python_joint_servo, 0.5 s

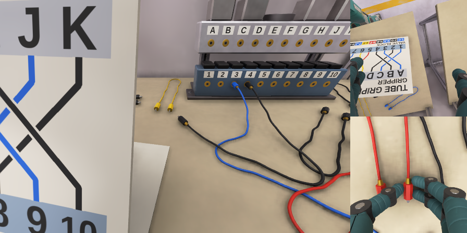R joints 95 95 -112 121 88 -57 25, 339 -387 17, 0 0 -100, 95 31 0, 11, tips 0 -15 146, 12 12 147, -12 13 147. L joints 79 117 -37 108 123 -116 -82, 266 450 369, -1 1 -100, 30 95 1, 126, tips 0 75 145, 12 -74 147, -12 -74 147. Torso joints 480. Base. Head 0 36. Camera 195 1 201, 81 0 -58, 0 -100 0
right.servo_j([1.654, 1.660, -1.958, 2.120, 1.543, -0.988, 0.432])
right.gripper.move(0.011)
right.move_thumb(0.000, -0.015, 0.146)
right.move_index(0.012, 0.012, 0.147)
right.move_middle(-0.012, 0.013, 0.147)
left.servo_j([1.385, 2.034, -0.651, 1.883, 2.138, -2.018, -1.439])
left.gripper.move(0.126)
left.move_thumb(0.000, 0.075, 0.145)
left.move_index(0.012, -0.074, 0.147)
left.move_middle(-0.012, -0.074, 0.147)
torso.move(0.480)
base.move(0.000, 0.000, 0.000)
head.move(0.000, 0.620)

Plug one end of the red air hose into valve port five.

right.servo_j([1.644, 1.659, -1.962, 2.113, 1.545, -0.972, 0.422])
right.gripper.move(0.000)
right.move_thumb(0.000, 0.005, 0.136)
right.move_index(0.012, 0.000, 0.140)
right.move_middle(-0.012, -0.001, 0.140)
left.servo_j([1.388, 2.033, -0.646, 1.883, 2.139, -2.021, -1.436])
